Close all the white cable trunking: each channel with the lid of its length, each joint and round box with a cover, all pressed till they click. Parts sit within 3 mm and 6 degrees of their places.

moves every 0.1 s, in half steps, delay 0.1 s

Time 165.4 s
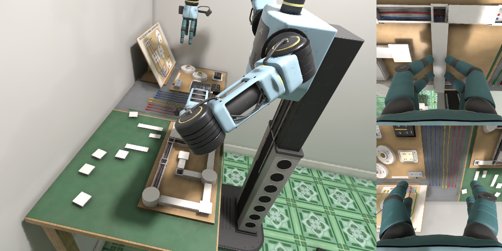C537 R512571513500600500483500401111t519434631i519566631m481566631r481434631e579500547 L524646421499600500518500598018t518518630i519483631m481483630r481518630e518574347

L501522497
L501526497500502500500
L501524497
L502520499i500534480r500468483
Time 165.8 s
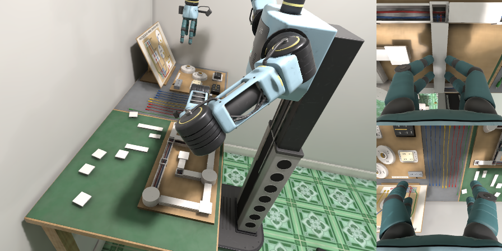C537 R512571513500600500483500401111t519434631i519566631m481566631r481434631e579500547 L524649421500600500519500598018t518518630i519483631m481483630r481518630e519575347

L504516498
L502516499
L502512499
L502508499
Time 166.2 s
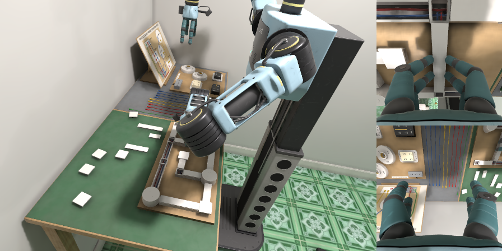C537 R512571513500600500483500401111t519434631i519566631m481566631r481434631e579500547 L524652421500600500519500598018t518518630i519483631m481483630r481518630e519576348

hold
hold
L502514499
L502520499
L500524500
